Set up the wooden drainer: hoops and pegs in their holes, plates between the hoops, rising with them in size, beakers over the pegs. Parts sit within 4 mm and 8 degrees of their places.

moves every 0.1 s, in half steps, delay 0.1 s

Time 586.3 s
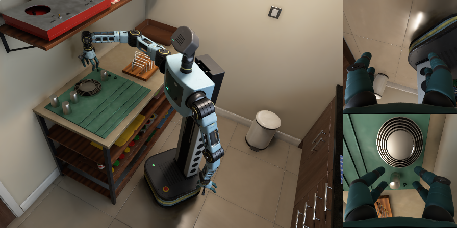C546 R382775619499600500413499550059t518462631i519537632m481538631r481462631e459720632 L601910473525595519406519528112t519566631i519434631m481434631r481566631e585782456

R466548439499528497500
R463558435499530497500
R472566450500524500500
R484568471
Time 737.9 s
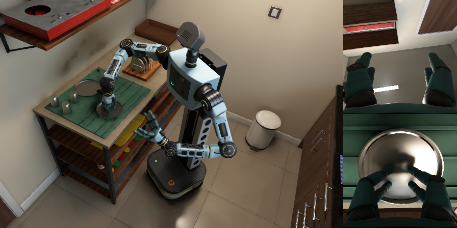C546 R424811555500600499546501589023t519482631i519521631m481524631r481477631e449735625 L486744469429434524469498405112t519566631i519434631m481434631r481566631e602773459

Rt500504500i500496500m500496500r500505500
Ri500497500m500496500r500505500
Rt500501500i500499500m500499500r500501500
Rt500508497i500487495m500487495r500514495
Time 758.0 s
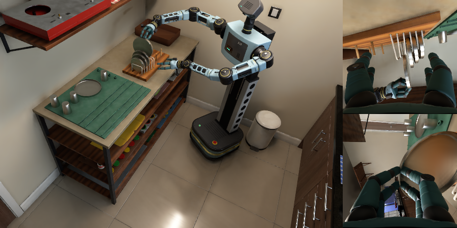C546 R470748687458521412508598520000t519495630i519508631m481507631r481493631e566726756 L511788665419537547445482419112t519566631i519434631m481434631r481566631e616753593

R504506497
R503506499
R504506500
R504508500
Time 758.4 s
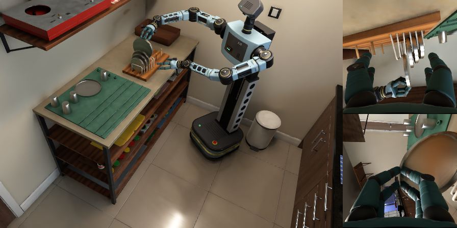C546 R469750686458521412508598520000t519495630i519508631m481507631r481493631e566726756 L511788665419537547445482419112t519566631i519434631m481434631r481566631e616753593

hold
hold
hold
hold
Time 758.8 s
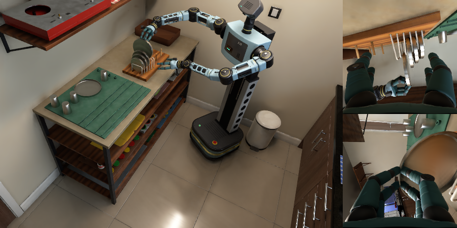C546 R469751687458521412508598520000t519495630i519508631m481507631r481493631e566726756 L511788665419537547445482419112t519566631i519434631m481434631r481566631e616753593

R504508497
R504522497
R502538496501500498500
R502552496
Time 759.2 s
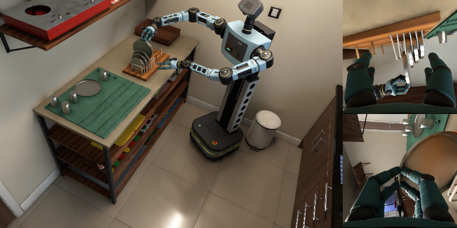C546 R469754686458521412509598520000t519495630i519508631m481507631r481493631e566727755 L511788665419537547445482419112t519566631i519434631m481434631r481566631e616753593

R504564497
R505568498e485518482
R504558500
R505542498
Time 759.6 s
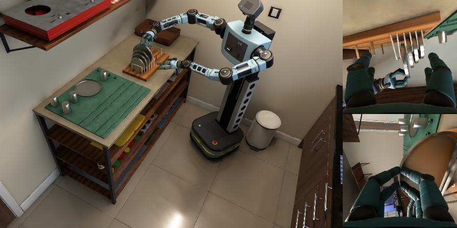C546 R469765686458522412509598520000t519495630i519508631m481507631r481493631e564730753 L511788665419537547445482419112t519566631i519434631m481434631r481566631e616753593

R505526498
R505514498
R503506499
hold
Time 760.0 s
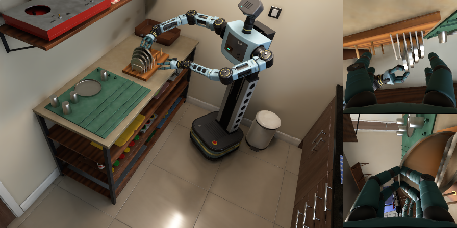C546 R469769686458522412509598520000t519495630i519508631m481507630r481493631e563731752 L511788665419537547445482419112t519566631i519434631m481434631r481566631e616753593

R503502499500500500500
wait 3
Rt499510495i500484492m500485492r500516492
Rt499508496i500487494m500488494r500513494
Rt499507497i500490495m500490495r500510495
Rt500506498i500491496m500492497r500509496
Rt500505498i500493497m500494497r500508497
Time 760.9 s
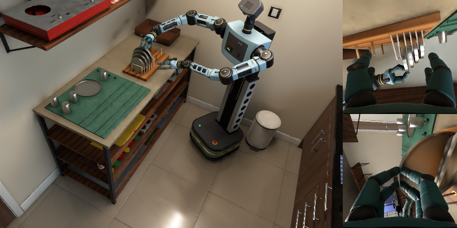C546 R469769686458521412509598519000t519493631i519508631m481507631r481492632e563731752 L511788665419537547445482419112t519566631i519434631m481434631r481566631e616753594

Ri500494497m500495498r500507497
Ri500494498
Rt500505498i500495498m500495498r500506498
Rt500504499m500496498
hold
R503498499
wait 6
R503498499
Rt500503499i500496499m500497499r500504499
Rt500501500i500499500m500499500r500501500
Rt500499500i500501500m500501500r500499500
Rt500497500i500503500m500503500r500497500
Rt500494499i500505499m500506499r500494499
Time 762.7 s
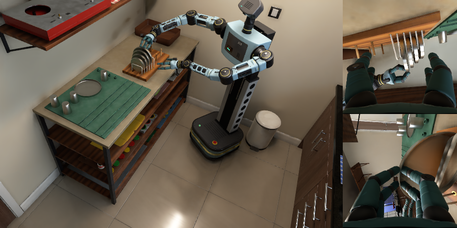C546 R469769686458522412509598520002t519492631i519510632m481509631r481490632e563731752 L511788665419537547445482419112t519566631i519434631m481434631r481566631e616753594

Rt500490500i500507500m500508500r500492499
Rt500493500i500504500m500505500r500494499
Rr500497500
Rm500501500
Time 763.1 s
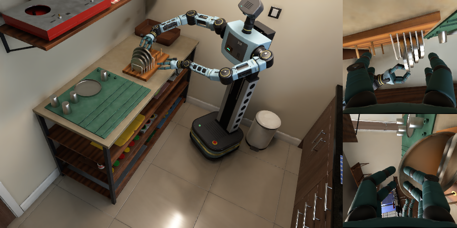C546 R469769686458522412509598520016t519483631i519516631m481516631r481483631e563731752 L511788665419537547445482419112t519566631i519434631m481434631r481566631e616753593

hold
Rr500501500
hold
hold
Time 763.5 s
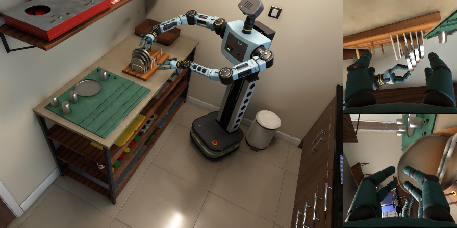C546 R469769686458522412509598520016t519483631i519516631m481516631r481484631e563731752 L511788665419537547445482419112t519566631i519434631m481434631r481566631e616753593

hold
hold
R509500505
R512500511
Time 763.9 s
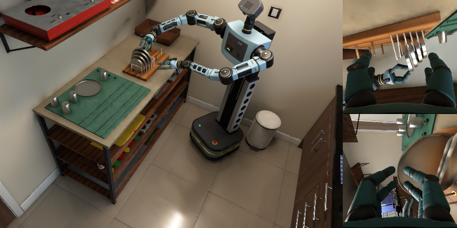C546 R469769686458522412509598520016t519483631i519516631m481516631r481484631e563731752 L511788665419537547445482419112t519566631i519434631m481434631r481566631e616753593

R515498522
R518492530
R521474537
R523454538
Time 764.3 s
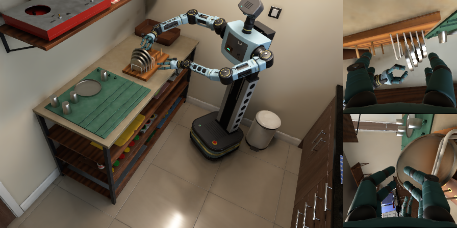C546 R471768691458522412509598520016t519483631i519516631m481516631r481484631e566729755 L511788665419537547445482419112t519566631i519434631m481434631r481566631e616753593

R521438537
R518434530
R513450518
hold
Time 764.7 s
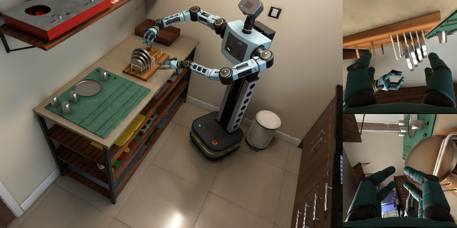C546 R474759696458522412509598520016t519483631i519516631m481516631r481484631e570725759 L511788665419537547445482419112t519566631i519434631m481434631r481566631e616753593

R505488503
hold
hold
hold
R505476498t499501500i500499500r500501500 L507472479504504509500
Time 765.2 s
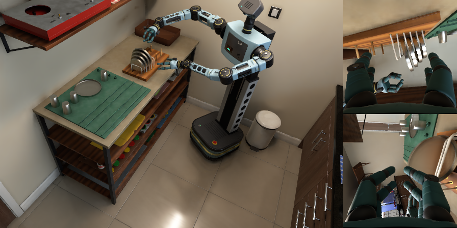C546 R474757696458522412509598520016t519483631i519516631m481516631r481484631e570724759 L511788665419537547445482419112t519566631i519434631m481434631r481566631e616753593

R504452497t499503499i500494498m500495498r500506498 L511444456507510520500
R504424497t500503500i500498500m500498500r500502500 L521416436511518529500
R504412497t500502500i500495499m500495499r500504499 L534400430515522536500
R505420498t500499501i500501501m500502501r500499501 L549394431518526537500
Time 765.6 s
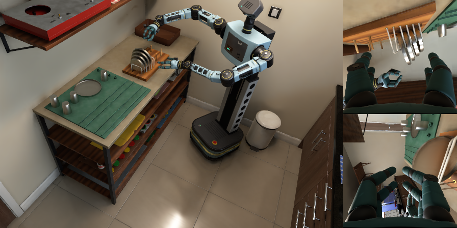C546 R474748696458522412509598520010t519486631i519512631m481513630r481487631e572722761 L514777657419524554441478422112t519566631i519434631m481434631r481566631e620753582

R504438502t500500501m500500501 L561392435521528537500
R503464499m500501501 L571396441522528535500
R503482499t500501500i500501500 L578402445525528534500
R503492499 L586406447527530533500
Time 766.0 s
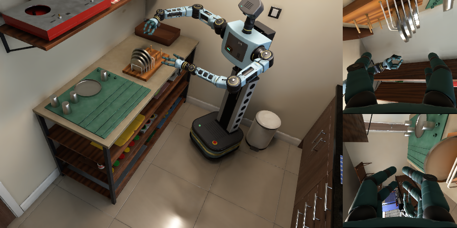C546 R474740696458522412509598520011t518486632i519513631m481514631r481487631e573721761 L522762648425504566435475428112t519566631i519434631m481434631r481566631e628751566

L593410447527530533500
L598416447528530532500
L601422446531528531500
L602428444534526530500e560508462
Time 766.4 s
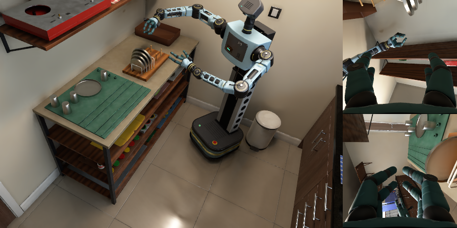C546 R474740696458522412509598520011t518486631i519513631m481514631r481487631e573721761 L539745638439478576428474435112t519566631i519434631m481434631r481566631e639752556

L603432442534524530500e560512469
L600436439536522529500e559516476
L599442433538520530500e558520482
L596448430539518528500
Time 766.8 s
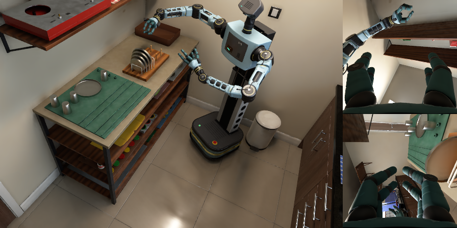C546 R474740696458522412509598520011t518486631i519513631m481514631r481487631e573721761 L553735629452458577425475439112t519566631i519434631m481434631r481566631e649754551

L594454424541516529500
L592462421541512529500
L588468416543508530500
L585474412544504529500
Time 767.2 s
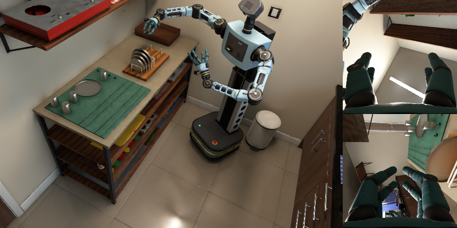C546 R474740696458522412509598520011t518486631i519513631m481514631r481487631e572721761 L568728617466435568424477440112t519566631i519434631m481434631r481566631e659758549

L583480409544502529500e546520503
L580488405544498529500e544518504
L576492405542496528500
L571500409541494525500
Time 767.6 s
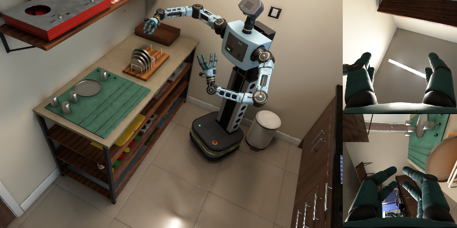C546 R474740696458522412509598520011t518486631i519513631m481514631r481487631e572721761 L582724601477417551427480435112t519566631i519434631m481434631r481566631e668761550

L564504417538492523500
L558510424535490519500
L550510434530490516500
L534508455521492512500
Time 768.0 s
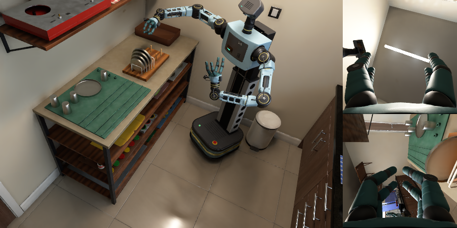C546 R474740696458522412509598520011t518486631i519513631m481514631r481487631e572721761 L592725586486406530433487427112t519566631i519434631m481434631r481566631e674763551

hold
L509502489
hold
hold
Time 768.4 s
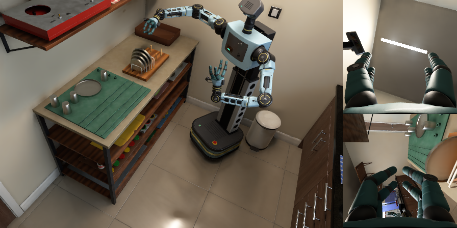C546 R474740696458522412509598520011t518486631i519513631m481514631r481487631e572722761 L594725583488404525435489425112t519566631i519434631m481434631r481566631e675764551

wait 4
L503500499
hold
hold
B501500500
B505501501
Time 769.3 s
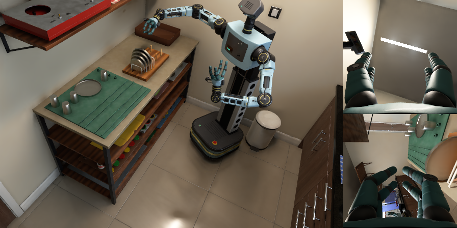C546 R474740696458522412509598520011t518486631i519513631m481514631r481487631e572721761 L594725583488404525435489425112t519566631i519434631m481434631r481566631e674764551

B510502501
B515503502
B520504503
B526505504
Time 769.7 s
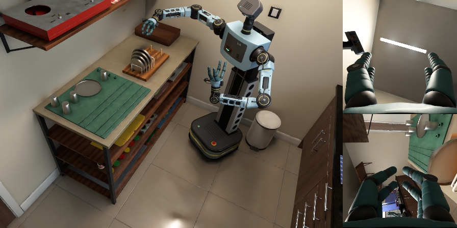C546 R469740690459522412509598520011t518486631i519513631m481514631r481487631e567722756 L589725577488404525435489425112t519566631i519434631m481434631r481566631e670764547

B530505504
B534506505
L503500499 B539507506
B543508506
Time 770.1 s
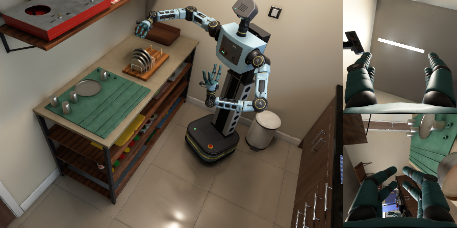C546 R456740676460522411509598520011t518486631i519513631m481514631r481487631e554722744 L579725565487404525436489424112t519566631i519434631m481434631r481566631e661764537

B546509506
B550510507
B553510508
B555510508
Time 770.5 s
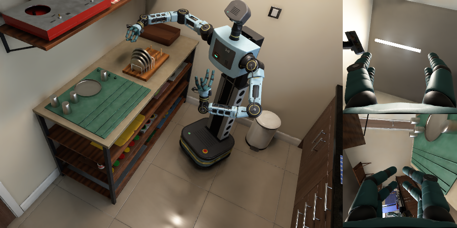C546 R442740658462522410508598520011t518486631i519513631m481514631r481487631e537722727 L567725550487404524438489422112t519566631i519434631m481434631r481566631e648764522

B557511508
B559512508
B560512509
B561512509
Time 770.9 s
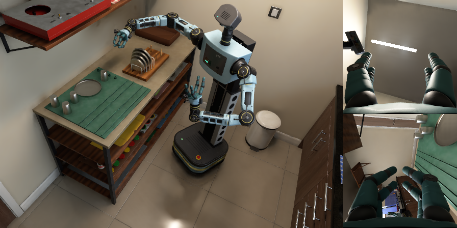C546 R423740635464522409508598520011t518486631i519513631m481514631r481487631e516722706 L550725529486404524440489421112t519566631i519434631m481434631r481566631e633764504

B562512509
B562512509
B562511509
B561511508
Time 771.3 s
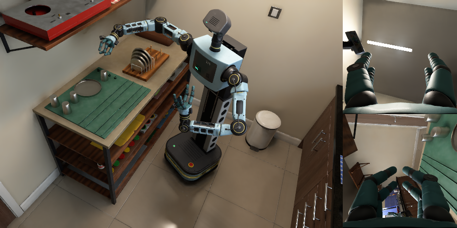C546 R404740609467522408507598521011t518486631i519513631m481514631r481487631e495722683 L534725507486404524442489419112t519566631i519434631m481434631r481566631e617764484

B559511508
B557511508
B555511508
B553510508
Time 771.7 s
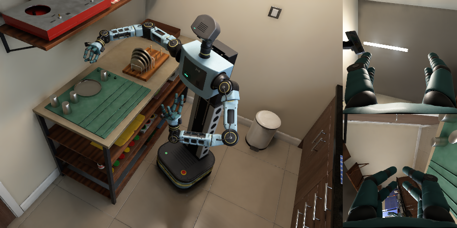C546 R386740585469522407507598521011t518486631i519513631m481514631r481487631e476721661 L519725487485404523444489418112t519566631i519434631m481434631r481566631e603764466

B550509507
B547509506
B543509506
B539508506
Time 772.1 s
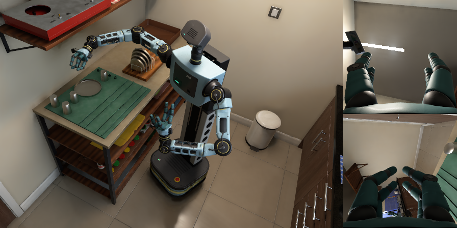C546 R372740565471522407506598521011t518486631i519513631m481514631r481487631e461721643 L507725469484404523446489417112t519566631i519434631m481434631r481566631e591764450

B534506505
B530505504
B526505504
B521504503
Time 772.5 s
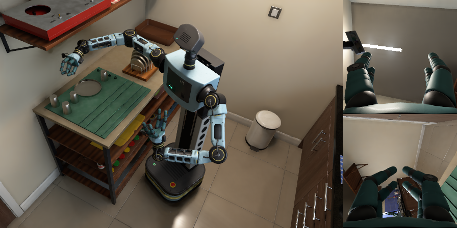C546 R363740551472522406506598521011t518486631i519513631m481514631r481487631e451721631 L499725457484404523447489416112t519566631i519434631m481434631r481566631e584764440

B515503502
B510502502
B505501501
hold
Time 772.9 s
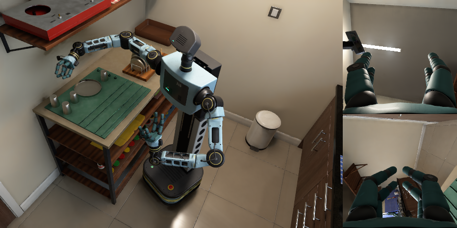C546 R361740547473522406506598521011t518486631i519513631m481514631r481487631e447721626 L497725453484404523447489416112t519566631i519434631m481434631r481566631e582764436

hold
hold
hold
R503500500503500500500
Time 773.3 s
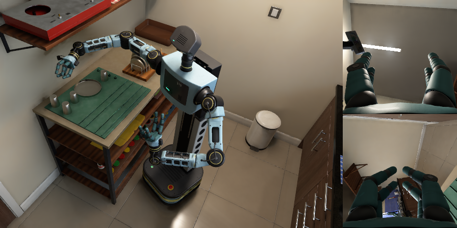C546 R361740547473522406506598521011t518486631i519513631m481514631r481487631e447722626 L497725454484404523447489416112t519566631i519434631m481434631r481566631e581764436

R508510509510496500500
R515520520522492502500
R519532530532490502500
R523540536540488501500
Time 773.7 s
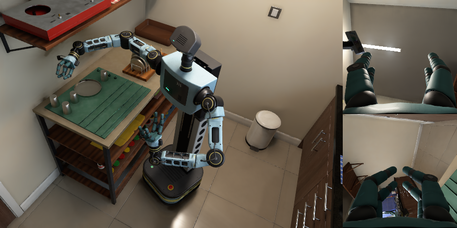C546 R362743549476530408505595530011t518486631i519513631m481514631r481487631e448721627 L497725454484404523447489416112t519566631i519434631m481434631r481566631e581764436

R523546538546486500500
R523546538547486501500
R523546538547486501500
R525546540547486501500
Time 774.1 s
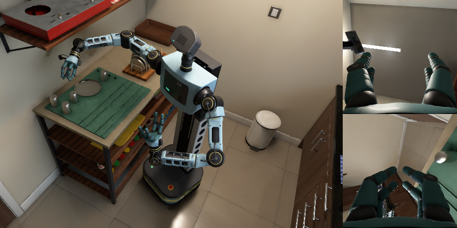C546 R366753557483556419501583556011t518486631i519513631m481514631r481487631e448720627 L497725454484404523447489416112t519566631i519434631m481434631r481566631e581764436

R525546540547486501500
R525548540547486501500
R523548538547486501500
R524546537547486501500
